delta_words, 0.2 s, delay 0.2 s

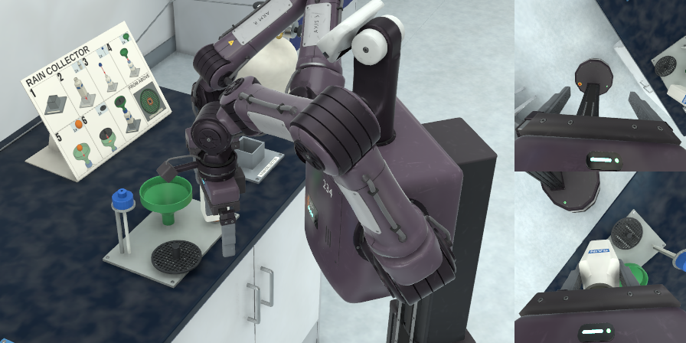R -106 1103 1580, 0 100 -1, -96 -1 -28, 59. L -73 939 1180, 0 100 0, -29 0 96, 110. Base. Camera 1319, 0 57 82, 100 1 0

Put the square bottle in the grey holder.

R right 37 away 96 tipaway 1 ccw 12 close 9 L near 1 tipaway 0 B500500500
